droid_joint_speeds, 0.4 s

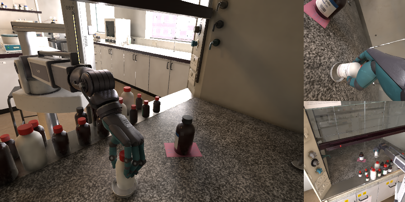R joints -46 96 124 -3 -54 -30, 567 513 77, 37 -14 -92, 35 94 0, 39, tips 16 23 121, 21 78 123, 4 76 123, -12 72 120, -28 74 107. Torso joints 592. Camera 884 568 410, -91 2 -41, 0 100 5

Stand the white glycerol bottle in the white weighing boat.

[0.01, -0.04, -0.005, 0.02, 0.05, -0.02, 0.74, 0.000, 0.000, 0.000, 0.000, 0.000, 0.000, 0.000, 0.000, 0.000, 0.000, 0.000, 0.000, 0.000, 0.000, 0.000, 0.000]
